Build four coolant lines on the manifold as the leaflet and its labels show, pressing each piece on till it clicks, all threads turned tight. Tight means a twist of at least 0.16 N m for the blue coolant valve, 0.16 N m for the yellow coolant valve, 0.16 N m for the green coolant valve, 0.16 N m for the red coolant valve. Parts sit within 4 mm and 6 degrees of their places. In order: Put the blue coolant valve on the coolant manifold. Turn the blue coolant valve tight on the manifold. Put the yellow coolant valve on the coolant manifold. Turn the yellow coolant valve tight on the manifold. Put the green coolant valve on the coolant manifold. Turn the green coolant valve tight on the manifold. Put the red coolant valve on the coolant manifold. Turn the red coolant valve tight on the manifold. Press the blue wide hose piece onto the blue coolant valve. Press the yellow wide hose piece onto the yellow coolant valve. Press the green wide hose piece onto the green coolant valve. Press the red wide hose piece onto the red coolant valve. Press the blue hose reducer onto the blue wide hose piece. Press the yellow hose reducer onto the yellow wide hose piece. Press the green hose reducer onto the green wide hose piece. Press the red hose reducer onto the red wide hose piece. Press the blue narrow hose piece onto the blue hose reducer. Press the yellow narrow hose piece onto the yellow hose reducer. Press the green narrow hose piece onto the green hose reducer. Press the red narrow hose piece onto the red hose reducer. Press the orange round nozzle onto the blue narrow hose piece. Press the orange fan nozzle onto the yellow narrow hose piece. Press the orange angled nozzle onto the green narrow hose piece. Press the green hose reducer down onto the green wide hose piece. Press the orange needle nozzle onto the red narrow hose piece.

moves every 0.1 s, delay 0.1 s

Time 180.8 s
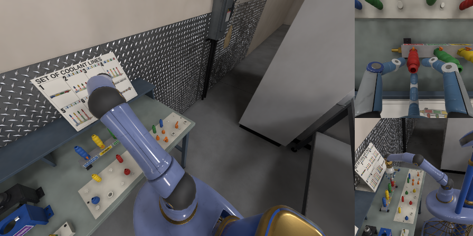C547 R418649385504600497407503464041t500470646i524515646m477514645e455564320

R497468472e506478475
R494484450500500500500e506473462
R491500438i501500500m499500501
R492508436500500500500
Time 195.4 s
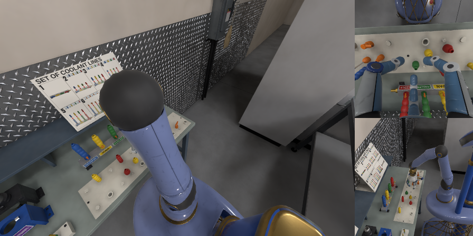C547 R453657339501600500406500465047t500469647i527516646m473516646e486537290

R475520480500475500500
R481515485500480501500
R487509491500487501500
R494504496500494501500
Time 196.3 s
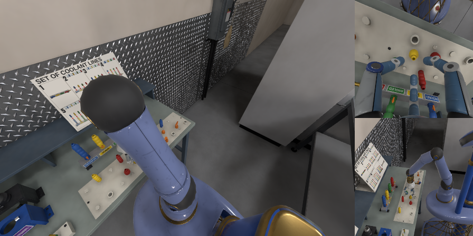C547 R443665331500600500424500435047t500469647i527516646m473516646e477540292

R500517500t500503500i498499500m502499500e485506505
R500528500t500504499i496498499m504498499e478511510
R500534499t500511496i487492495m513493495e475514515
R501530499499500501500t500504500i497498500m503498500e480514516
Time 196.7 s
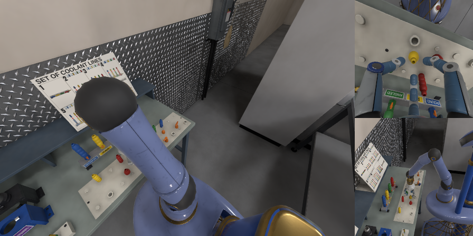C547 R443671331500600500424501435043t500471647i526515646m474515646e472542294

R501520500t500507501i496497501m505497501
R501509500t500500502i501500503m499500503
Rt500503501i498499501m502499501
Rt500502499i497499499m503499499
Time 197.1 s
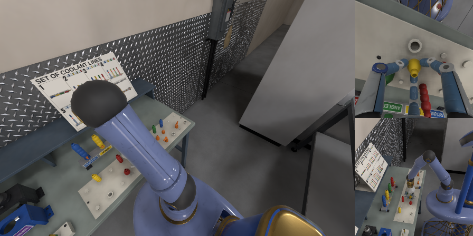C547 R443681331500600499424500435029t500478646i520511646m480511646e466546299

R500500500t500514494i484491491m516491491
Rt500523488i473484482m528484482
Rt500525486i471483479m530483479
Ri471483480
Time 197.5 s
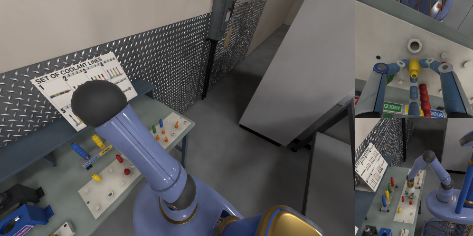C547 R443681331500600499424499435025t500481646i518510645m482510645e466546299

hold
R500499500
R500493500
R500484500
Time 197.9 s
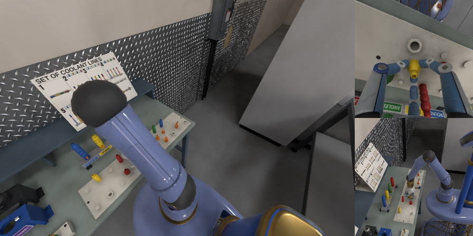C547 R443681331500600499424499435024t500481645i517511645m482510645e466546299

R500470500
R497458501
R484452506
R469454511500500499500
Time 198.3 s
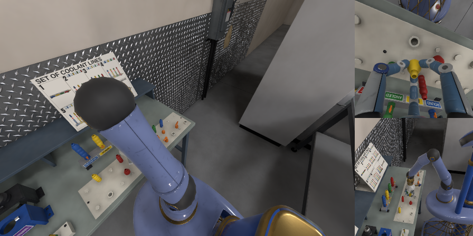C547 R442669331499600500424499435024t500481645i517511645m482510645e474541293

R457460516
R451466518
R447469520
R446470520
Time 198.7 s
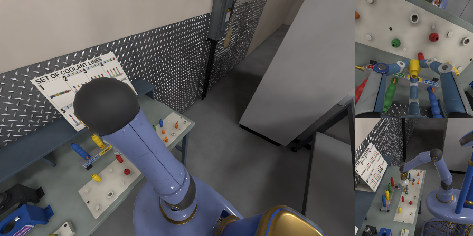C547 R427652337500600500424500435024t500481645i517511645m482510645e473541291

R446470519e470516507
R448470519e469519508
R450472518i473482480
R456476516
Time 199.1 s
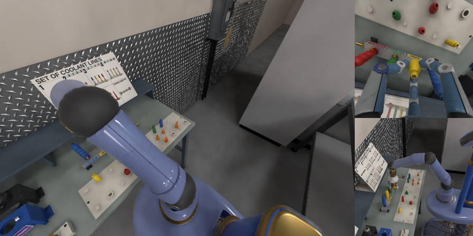C547 R405640344501600500424500435024t500481645i517511645m482510645e461547294

R468483512
R479489507
R490494504
hold
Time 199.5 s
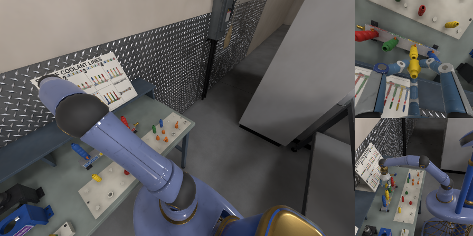C547 R391632349501600499424500435024t500481645i517510645m482510645e453555299

R499500500
hold
hold
hold
R501508500501500500500
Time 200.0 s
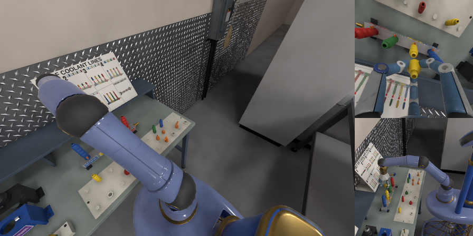C547 R390631350500600500424500435024t500481645i517510645m482510645e452555299

R501517500502500499500
R500526500
R500530500501500499500
R500526500
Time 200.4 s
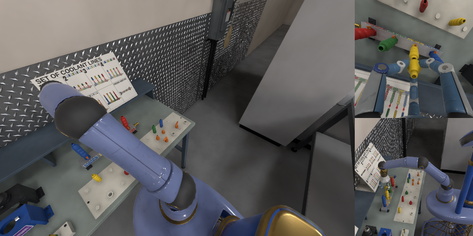C547 R390639350501600501424502435024t500481645i517510645m482510645e451556299

R500518500
R500512500
R501512500
R500512500
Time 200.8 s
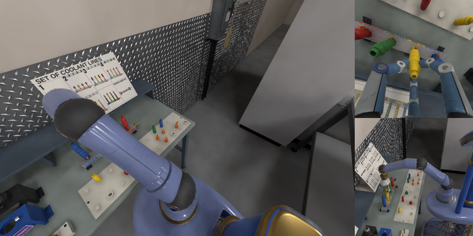C547 R390646350501600502424502435024t500481645i517510645m482510645e449558300

R500515500t500524486i472481480m530484480
Rt500525485i470482479m531482478
Ri469482478
R499514500m532482477
hold
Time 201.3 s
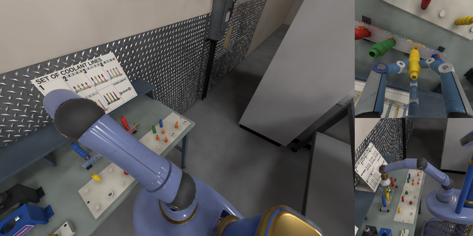C547 R390647350501600502424502435023t500481644i517510644m482510644e448558300

R500513500
R500509500
R500504500t500520490i476486485m525486485
R500502500t500507497i491495496m509495496
R500502500t500499500i500500501m501500500
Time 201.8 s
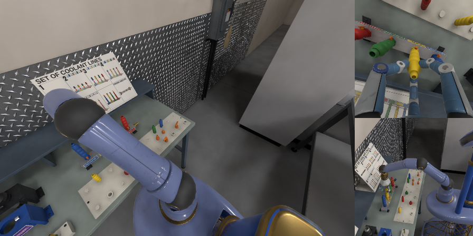C547 R390647350501600502424502435024t500481645i517510644m482510645e449558300

R500502500t500499500i501500500m499500500
R500502500t500499500i501500500m499500500
Rt500498500i501501500m499501500
R500500500i501501500
R500493500t500493500i506504500m495504500
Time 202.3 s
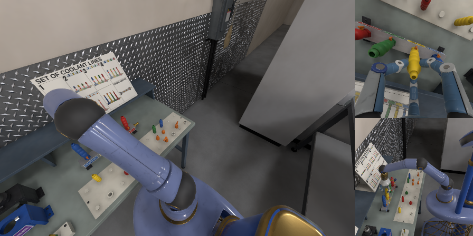C547 R390647350501600502424502435029t500478645i519511645m480511645e449558300

R500484500t500493501i507504501m494504501
R501470500t500494501e505493495
R504461500t500496501m497502501
R519468499500502500500i502501501
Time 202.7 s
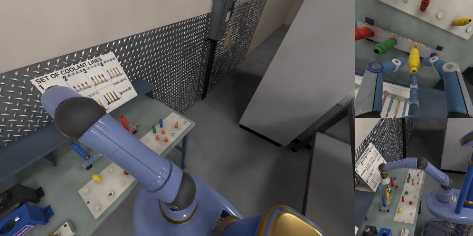C547 R390641350501600502424502435043t500471646i525515646m475515646e451557299

R536488500500505500500
R547510499499507500500
R549527499499508500500
R548537499499510500500m499500500
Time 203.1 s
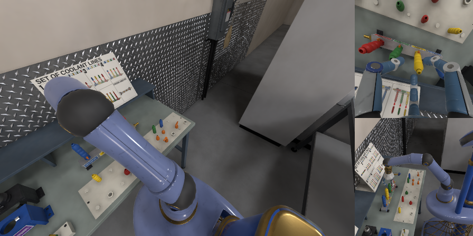C547 R403635349501600502421501439046t500469646i527516646m474515646e460549296

R548539499500510500500
R548539499500510500500
R548538499500510500500
R544534499499510500500
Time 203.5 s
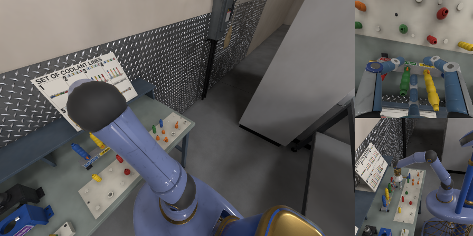C547 R423651349500600501413500451047t500469646i527516646m473515646e467545296

R538530499499509499500
R528523500500507499500e499502503
R518514500500505500500e498502501
R508506499e499501500
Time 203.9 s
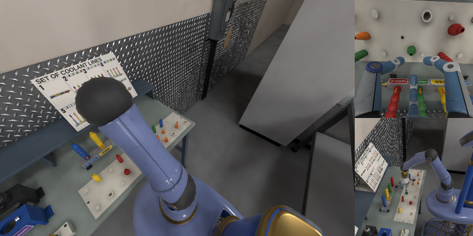C547 R438663349500600500408500462047t500469646i527516646m473515646e469544298

R503502500e500500501
hold
hold
hold
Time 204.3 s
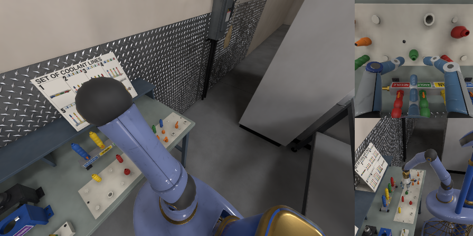C547 R441665349500600500406500465047t500469646i527516646m473515646e469544298

R500507500
R500516500t500502500i498499500m502499500
R500528500t500503499i496497499m504498499
R500535500t500511497i486492495m514492495
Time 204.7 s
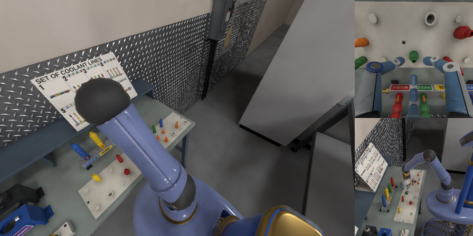C547 R441669349500600500406500465045t500470646i526516646m474515646e467546300

R501531500t500503500i497498500m503499500
R501521500t500506501i496497501m504498501
R500510499t500501502i501500503m499501503
Rt500503501i498499501m502499501
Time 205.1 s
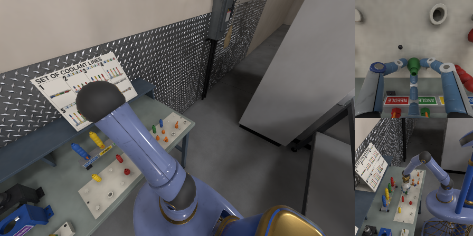C547 R441681349500600500406500465030t500477646i520511646m480512646e462551306

Rt500504500i497498500m503498500
Rt500510496i487493494m513493494
Rt500520489i475486484m525486484
Rt500524487i470483479m529483480
Rt500521489i473485482m526484483
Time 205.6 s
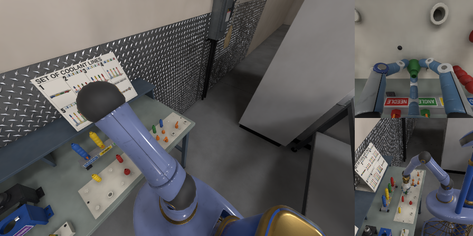C547 R441681349500600500406500465024t500480646i517510646m482510646e461551306

Rt500520489
R500498500t500519490i475485483m525485484
R500492500
R501484500
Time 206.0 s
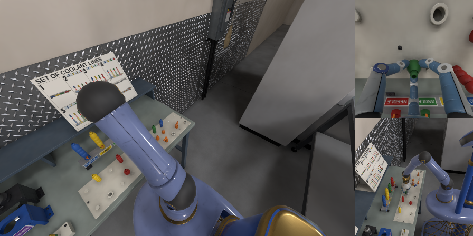C547 R441681349500600500406500465024t500481645i517510646m483510646e461551306

R501470500
R498457502
R486450507
R473450514500500499500e503494487
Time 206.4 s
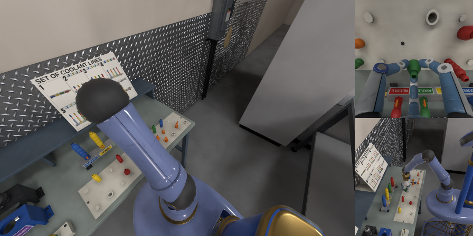C547 R441669349499600500406500465024t500481646i517510646m483510646e467546301

R462454520
R456458522
R454461523
R453462524
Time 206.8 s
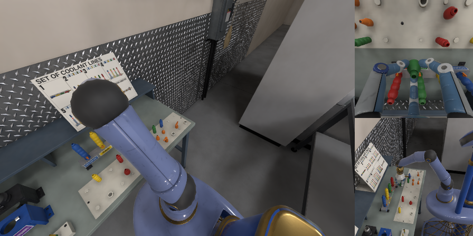C547 R427650356500600500407500465024t500481646i517510646m483510646e466546298

R457465522
R461469519
R471477514
R481486510
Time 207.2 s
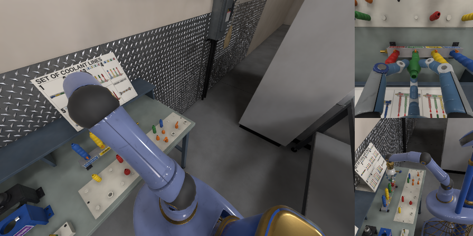C547 R409635365501600500407501464024t500481646i517510646m483510646e458552303

R490492505
hold
hold
hold
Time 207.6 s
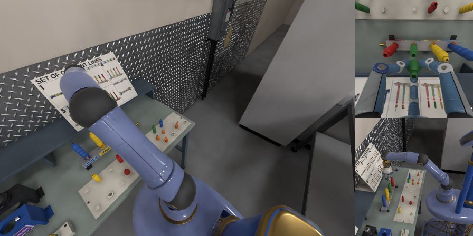C547 R404631367501600500407501464024t500481646i517510646m483510646e456555305

hold
R500508500
R500518500
R500527500e492507501
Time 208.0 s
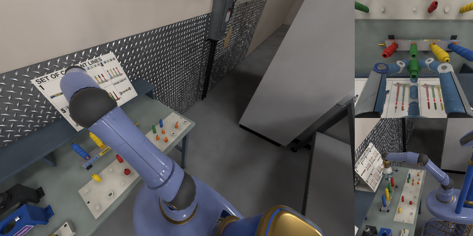C547 R404633367500600500407500464024t500481646i517510646m483510646e455555306

R500531500
R501526500
R501517500500500500500
R501513500
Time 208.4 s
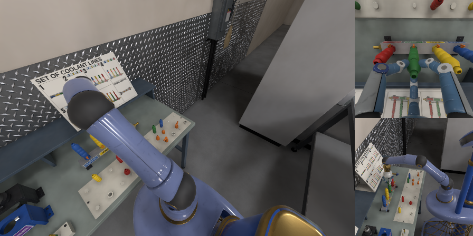C547 R404644367500600500407500464024t500481646i517510646m483510646e453558306

R499513500
R500512500
R500515500t500520489i474485483m526485483
Rt500522488i472484481m528484481
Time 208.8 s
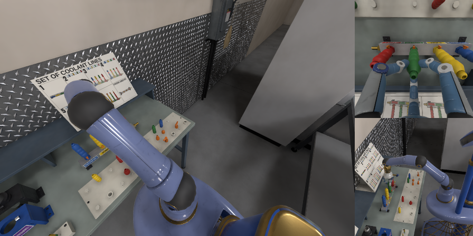C547 R404647368500600501407500464023t500481645i517510645m483510645e452559307

Rt500524487i470483479m530483479
Rt500526485i468482477m531482477
hold
Rm532482477
R499508500
R499505500499500499500t500520490i475485484m525485484
R500503500t500507497i490495496m509494496
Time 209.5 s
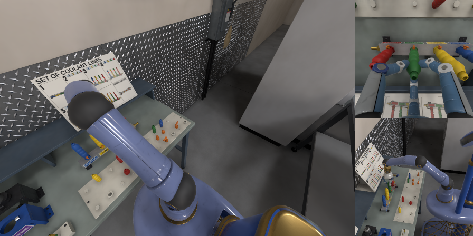C547 R404647367500600501407500464023t500481645i517510645m483510644e452559307

R500502500t500499500i499500500m500500501
Ri500501500m499501500
Rt500499500i501501500m499501500
Rt500499500i501501500m499501500
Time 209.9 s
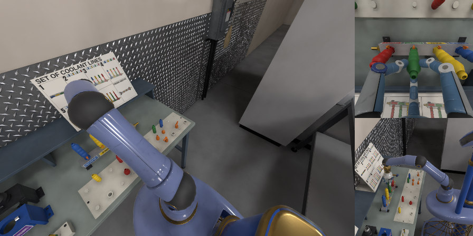C547 R404647367501600500407500464026t500479645i518510645m482510645e452559307

R500500500t500498500i501501500m499501500
R500492500t500493500i507504500m494504500
R500481500t500491501i507504501m494504501
R501465500t500494501m494503501
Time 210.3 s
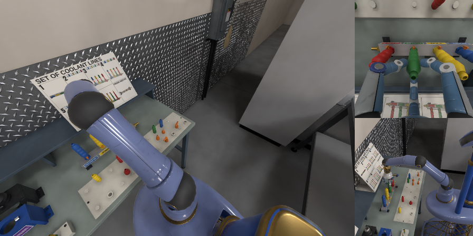C547 R404647367501600500407501464033t500475645i521512645m479512645e452558307

R503456496t500497501i503502501
R512469479500499500500
R523492461500498500500e524472470
R528514452500496500500i501500500
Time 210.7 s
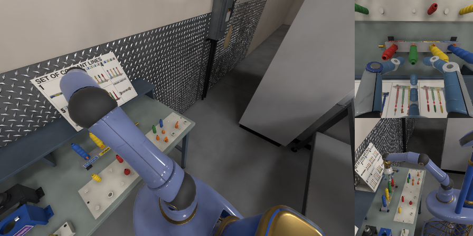C547 R406632364500600500407500464045t500469646i526515646m474515646e458553303

R529529451499495500500
R528538451499495499500
R528539451500495499500
R527537452500496499500
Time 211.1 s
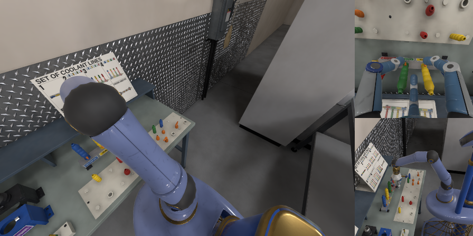C547 R418643344500600500409500458046t500469646i527515646m474515646e469543291

R528537453499496500500
R526536455499495500500
R524532459500495500500
R518523469
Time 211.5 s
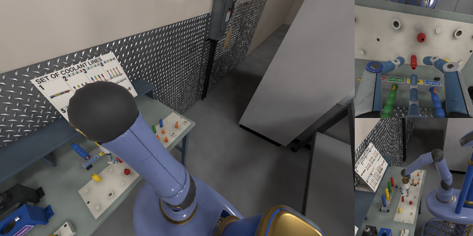C547 R429658325499600500412500453046t500469646i527515646m474515646e475539287

R512514481499498500500
R505506491
R501502497
hold
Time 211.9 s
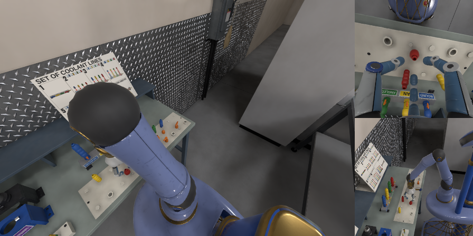C547 R435665315499600500414499450046t500469646i527515646m474515646e477539285

hold
hold
R500508500
R500517499t500502500i498499500m502499500
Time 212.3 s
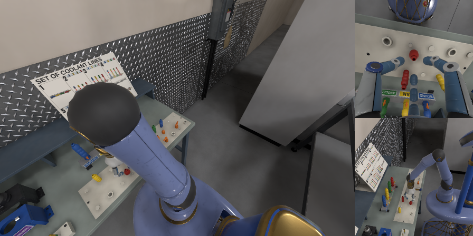C547 R435665315499600500414499450046t500469646i527515646m474515646e476539285

R499527499500500499500t500503499i496498499m504498499
R499533499t500511497i486492495m513492495e469515506
R500529500t500504500i497498500m503499500
R500520500t500506502i496498502m504498502
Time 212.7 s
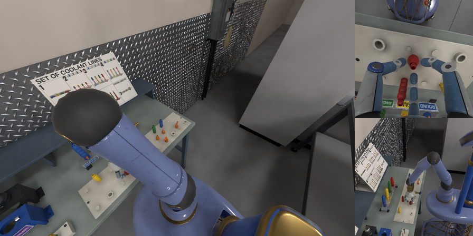C547 R435677315501600500414501449030t500476645i519511644m481511644e467543287

R501510500t500501502i501500503m499501503
Rt500504501i498499501m502499501
Rt500506498i493496497m506496497
Rt500516492i480489489m519489489
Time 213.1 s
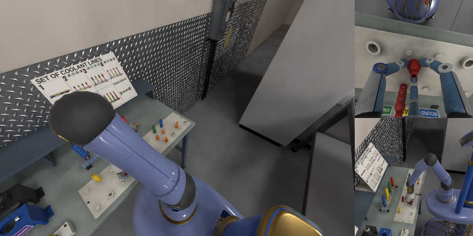C547 R435681315501600500414500450028t500478647i519511647m481511647e462546289

Rt500524487i471483480m529483480
Rt500521488i474485482m527485482
Rt500520489i475485483m526485483
hold
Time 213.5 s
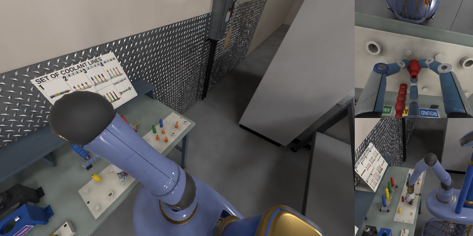C547 R435681315500600500414500449024t500481645i517510645m482510645e463546289

R499499500t500520489i474484483m527485483
R500493500
R500484500
R501469500
R499458504
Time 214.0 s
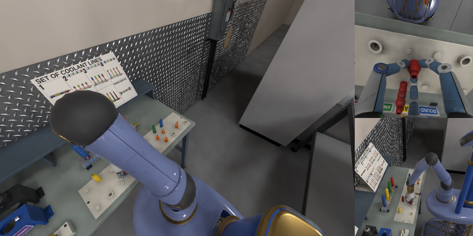C547 R435678315500600500414500449024t500481645i517510645m482510645e465544288

R496454519
R492458536
R489464549
R488470555
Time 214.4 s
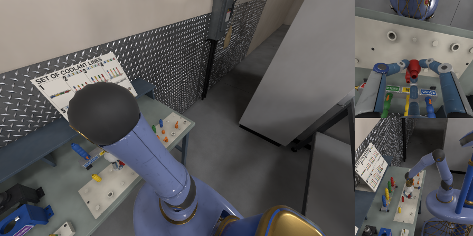C547 R433660322500600500414500449024t500481645i517510645m482510645e477539286

R487474558
R486476559501500500500
R486476559e478513520
R487475558
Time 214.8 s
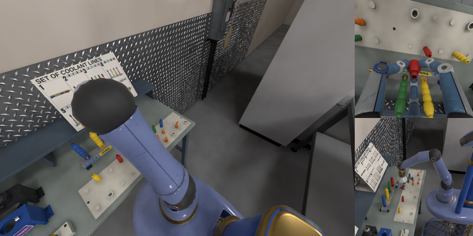C547 R428649345500600499414500449024t500481645i517510645m482510645e472542293

R487475558
R487476558
R488478554
R489481547
